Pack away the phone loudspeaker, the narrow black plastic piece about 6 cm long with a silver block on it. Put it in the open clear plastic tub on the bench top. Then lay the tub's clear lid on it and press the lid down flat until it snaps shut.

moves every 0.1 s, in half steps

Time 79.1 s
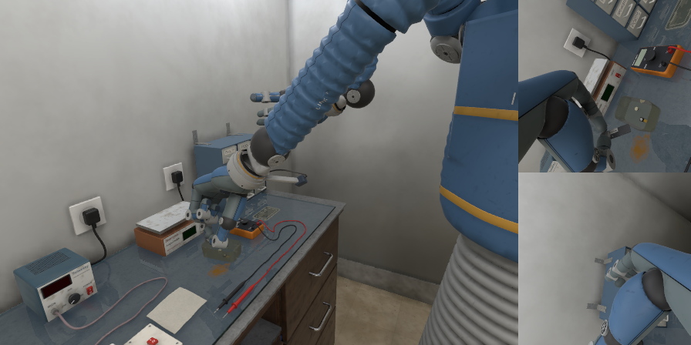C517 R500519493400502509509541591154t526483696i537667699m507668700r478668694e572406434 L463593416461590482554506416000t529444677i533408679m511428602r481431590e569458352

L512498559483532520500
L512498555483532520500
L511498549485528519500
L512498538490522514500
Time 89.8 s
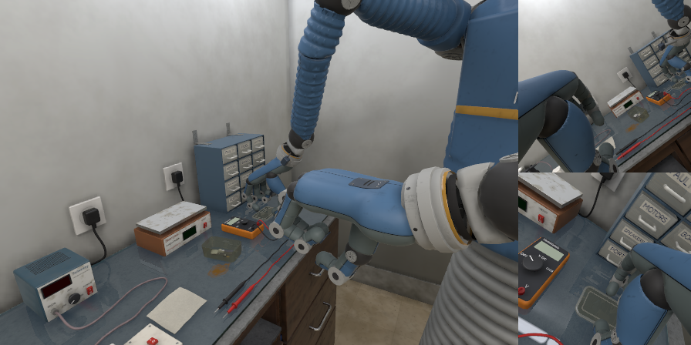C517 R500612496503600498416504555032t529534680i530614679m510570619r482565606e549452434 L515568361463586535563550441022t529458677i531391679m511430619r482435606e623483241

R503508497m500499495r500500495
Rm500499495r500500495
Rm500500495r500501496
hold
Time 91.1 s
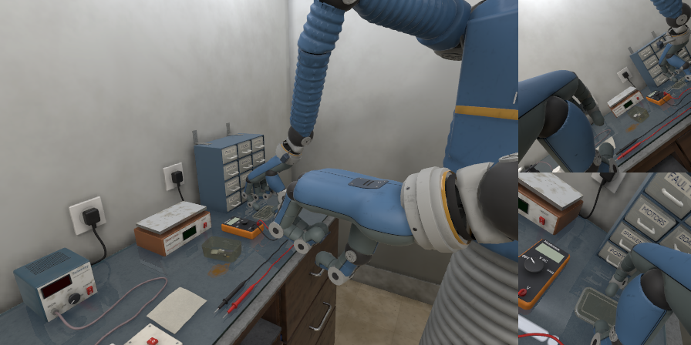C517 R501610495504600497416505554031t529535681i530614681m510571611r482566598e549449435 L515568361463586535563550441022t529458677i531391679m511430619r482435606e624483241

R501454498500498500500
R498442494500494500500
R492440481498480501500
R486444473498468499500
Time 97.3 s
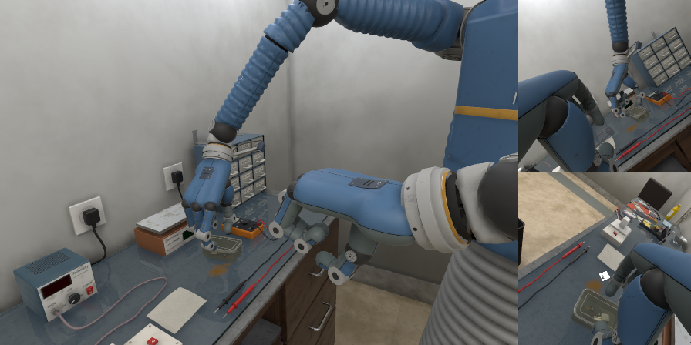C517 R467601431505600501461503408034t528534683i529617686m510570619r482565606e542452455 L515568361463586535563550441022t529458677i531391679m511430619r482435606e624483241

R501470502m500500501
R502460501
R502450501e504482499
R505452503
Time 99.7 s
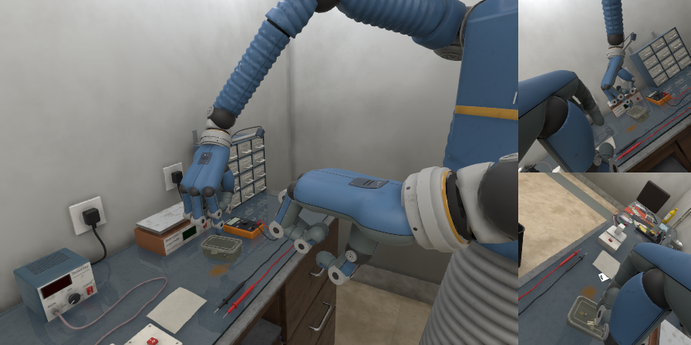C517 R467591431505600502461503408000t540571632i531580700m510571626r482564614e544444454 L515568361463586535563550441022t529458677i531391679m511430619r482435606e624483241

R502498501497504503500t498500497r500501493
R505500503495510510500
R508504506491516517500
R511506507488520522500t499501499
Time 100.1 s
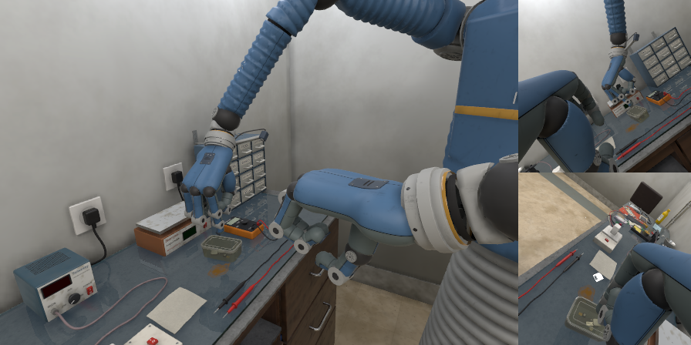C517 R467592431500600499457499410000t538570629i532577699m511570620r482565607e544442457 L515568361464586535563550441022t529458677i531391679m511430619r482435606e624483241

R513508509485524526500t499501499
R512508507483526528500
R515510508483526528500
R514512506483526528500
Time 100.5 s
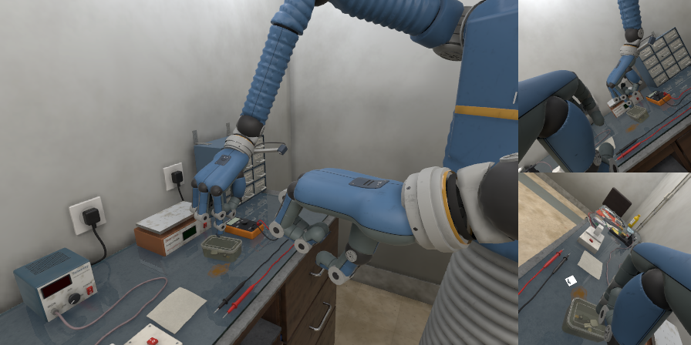C517 R467594432482598491444483419000t537570629i532577699m511570620r482565607e543437469 L515568361463586535563550441022t529458677i531391679m511430619r482435606e624483241

R516514504485526527500
R514516504485526527500
R512512505489524524500
R510512505490520522500
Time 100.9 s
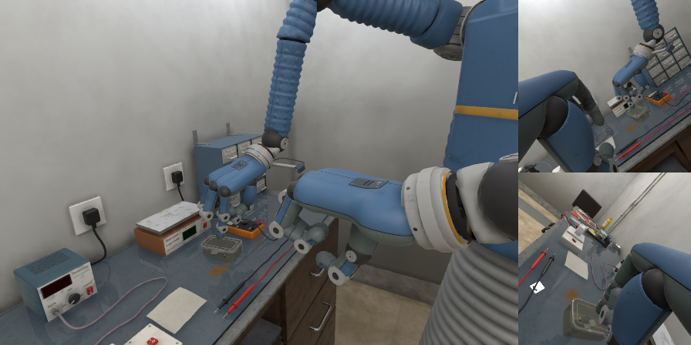C517 R468596433464593487436466431000t537570629i532577699m511570620r482565607e542442469 L515568361463586535563550441022t529458677i531391679m511430619r482435606e624483241

R505510503492512515500
R504514501497506509500
R502516499
R504518499
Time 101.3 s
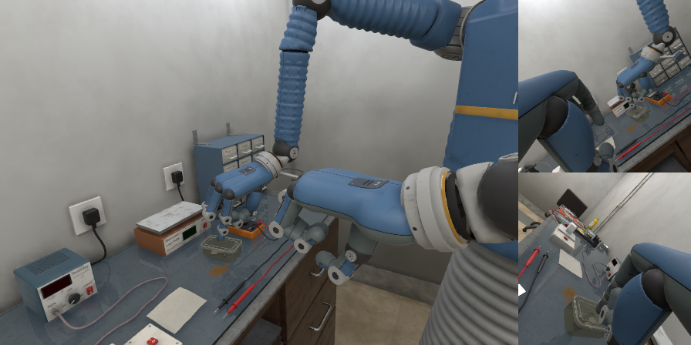C517 R468598433457589487435459436000t537570629i532577699m511570620r482565607e540447468 L515568361463586535563550441022t529458677i531391679m511430619r482435606e624483241

R502520499
R502520501
R502528501
R502534501
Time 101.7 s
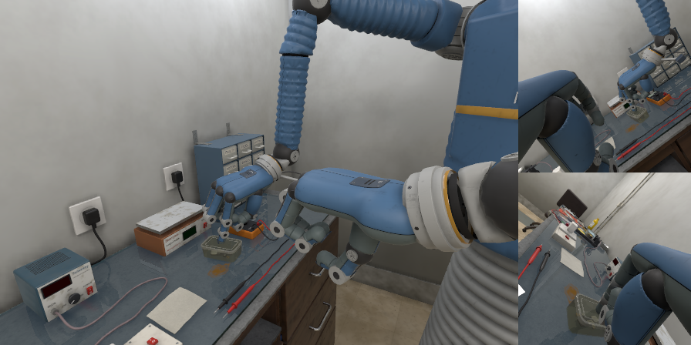C517 R468600433456589486435458436000t537570629i532577699m511570620r482565607e540450468 L516568361463586535563550441022t529458677i531391679m511430619r482435606e624483241

R502536501
hold
R502536501
hold
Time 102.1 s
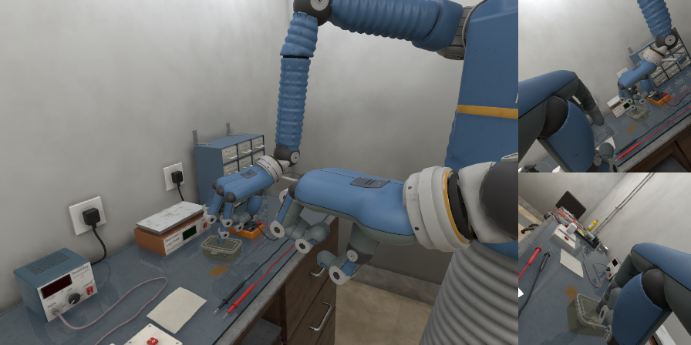C517 R468600433455588485436457437000t537570629i532577698m511570620r482565607e540451469 L516568361463586535563550441022t529458677i531391679m511430619r482435606e623483241

hold
hold
Ri500501500
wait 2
R504522501i499503501
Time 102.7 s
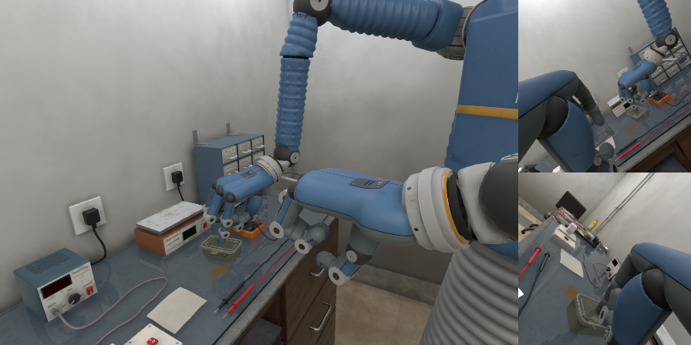C517 R468600433455588485436457437000t537569629i532576698m511570620r482565607e540451469 L516568361463586535563550441022t529458677i531391679m511430619r482435606e623483241

R504510501
R502496501
R502482499
R502462499
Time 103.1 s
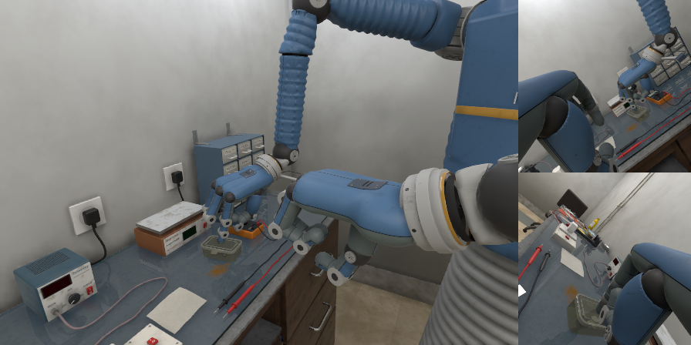C517 R468600433457589487435459436000t537570629i532578699m511570620r482565607e540449468 L515569361464586535563550441022t529458677i531391679m511430619r482435606e623483241

R507438502i500501500
R522420512i500499500
R540412521 L505496503
R558414533
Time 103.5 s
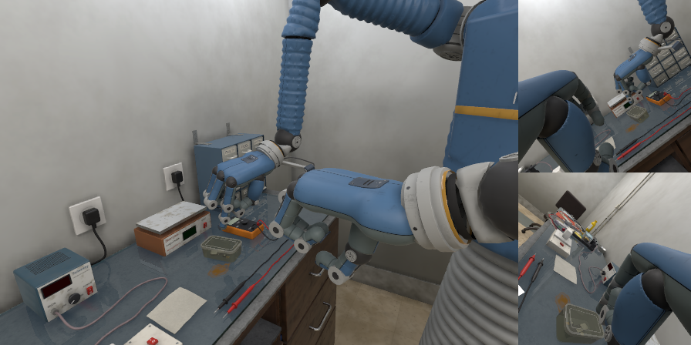C517 R471587434456589487435459436000t537570629i532577699m511570620r482565607e543437469 L515568361463586535563550441022t529458677i531391679m511430619r482435606e624483241

R569418542
R572428543i500499500
R566438538
R551452530
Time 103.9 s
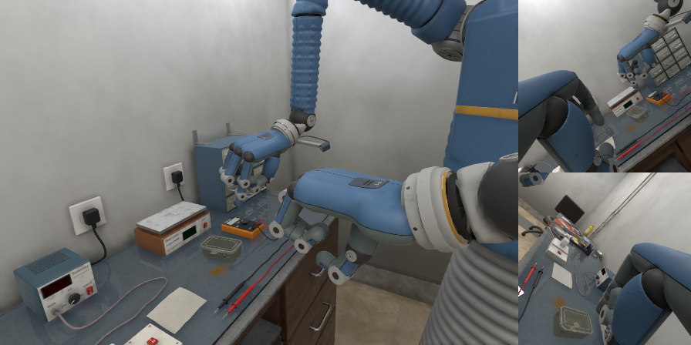C517 R483574441456589487435458436000t537570629i532577699m511570620r482565607e549423473 L515568361464586535563550440022t529458677i531391679m511430619r482435606e624483241

R538466522
R522480512
R510490505499500498500
hold
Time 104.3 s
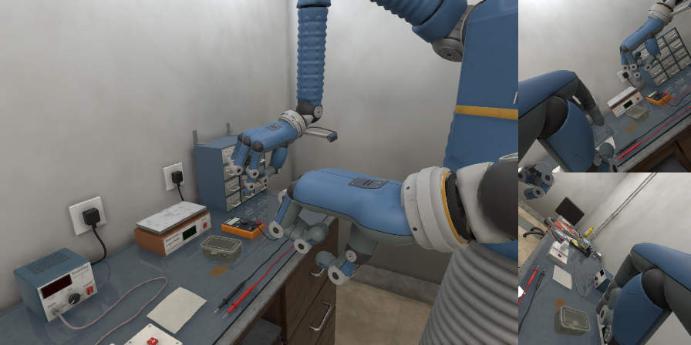C517 R488570444456589487435459436000t537570629i532577698m511570620r482565607e552418475 L515568361463586535563550441022t529458677i531391679m511430619r482435606e624483241

hold
R502498501
Ri500501500
Rt500501506i499514504m500500506r500500501
Rt497488545i498533507m498504531r499498520
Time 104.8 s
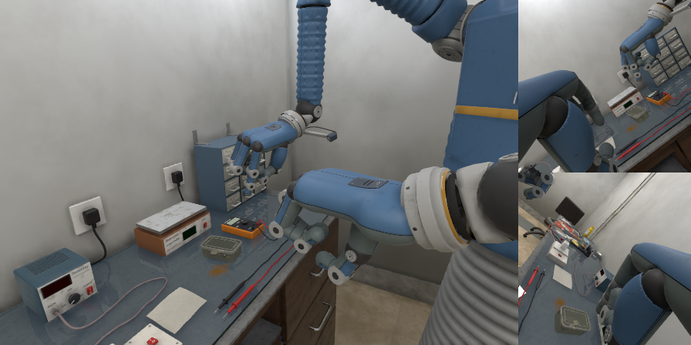C517 R488570444457589487435459436000t537570629i532579699m511570621r482565607e552418476 L515568361463586535563550441022t529458677i531391679m511430619r482435606e623483241

Rt492451568i499569504m497537564r497517561
Rt491422557i504574497m497585569r496562582
Rt493426523i505549495m498580544r497602561
Rt498459501i503520496m499551513r499586524
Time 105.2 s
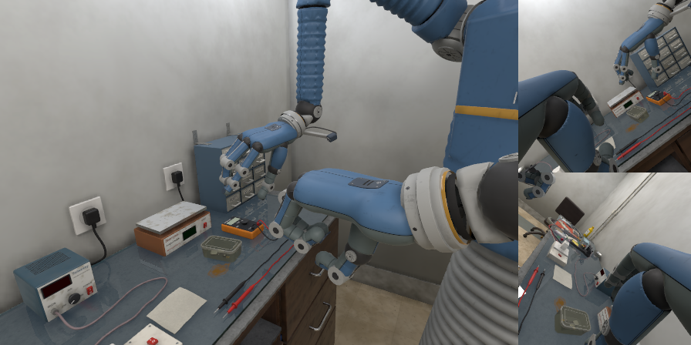C517 R488570444457589487435459436124t527500700i534657701m507643699r478622694e552418476 L515568361463586535563550441022t529458677i531391679m511430619r482435606e624483241

Rt499485497i503511497m500524500r501537501
Rt500494499m500514500r500513498
hold
Rm500503500
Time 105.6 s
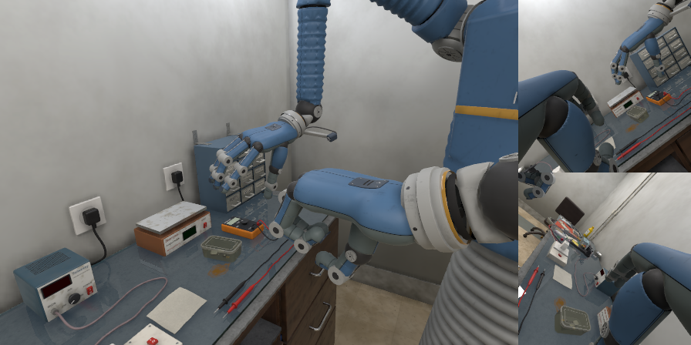C517 R488570444457589487435459436154t527483696i536666699m507667700r478667694e552418476 L515568361463586535563550441022t529458677i531391679m511430619r482435606e624483241

hold
hold
hold
hold
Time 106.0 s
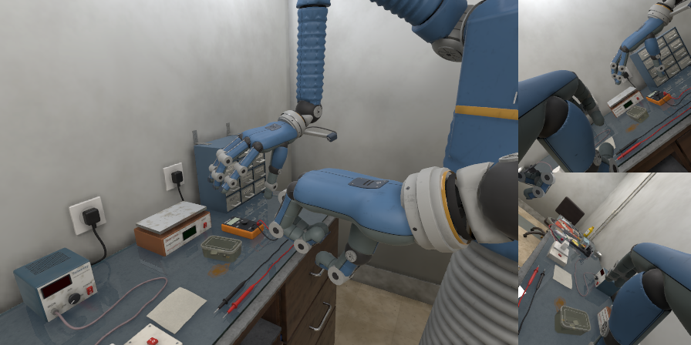C517 R488570444457589487435459436154t527483696i536667699m507668700r478668694e552418476 L515568361463586535563550441022t529458677i531391679m511430619r482435606e624483241

hold
hold
hold
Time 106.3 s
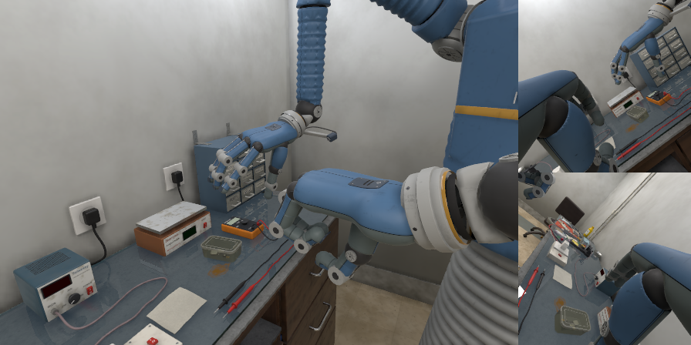C517 R488570444457589487435459436154t527483696i536667699m507668700r478668694e552418476 L515568361463586535563550441022t529458677i531391679m511430619r482435606e624483241

hold
hold
hold
hold
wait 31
done
